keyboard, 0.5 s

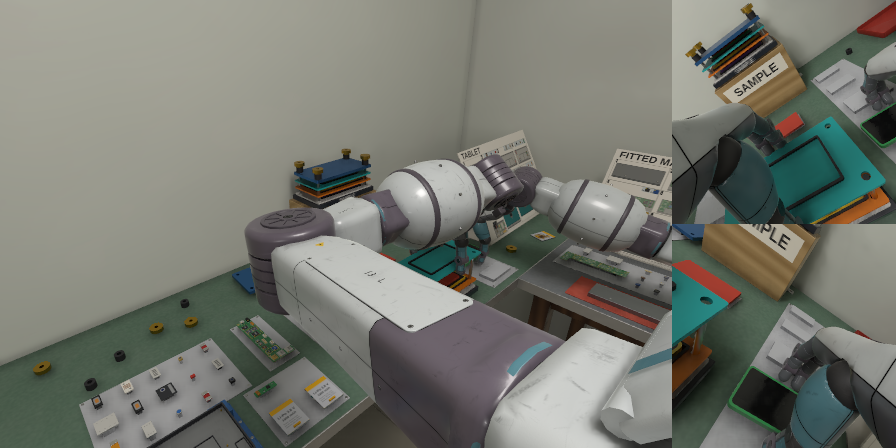R 358 586 1002, 0 100 -1, -66 1 75, 72, tips 21 12 154, 33 104 155, 9 104 155. L 230 493 822, -1 100 0, 66 1 -75, 103, tips 22 2 154, 34 -121 155, 9 -121 154. Base. Camera 1466, -1 44 90, 100 3 0

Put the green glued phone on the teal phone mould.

R> f2 L> f14 w1 x15
